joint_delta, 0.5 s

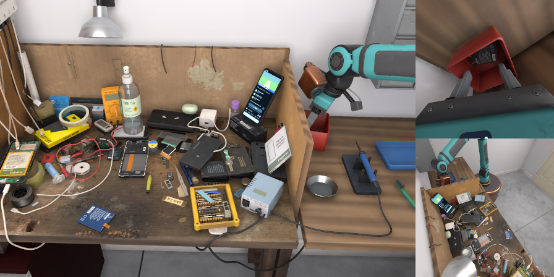R joints -30 11 101 11 53 -36, 693 398 69, 15 25 -96, -86 50 0, 62. Camera -267 688 745, 79 2 -62, 3 -100 1

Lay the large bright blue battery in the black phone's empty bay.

R499491473495537509498
